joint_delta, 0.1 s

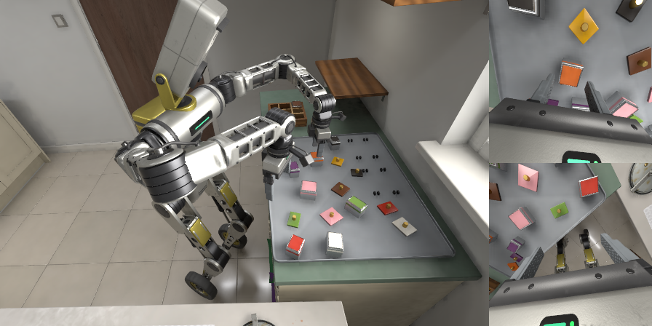R joints 118 22 -105 100 -65 82 -106, 402 -44 208, 0 0 -100, 0 -100 0, 110. L joints 96 63 -101 106 91 -83 74, 426 297 85, 0 0 -100, 52 -85 0, 58. Torso joints 413. Base. Camera 599 -512 753, -41 62 -67, 87 49 -8

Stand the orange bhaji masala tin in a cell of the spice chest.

L478498493495484522499500 B500500500
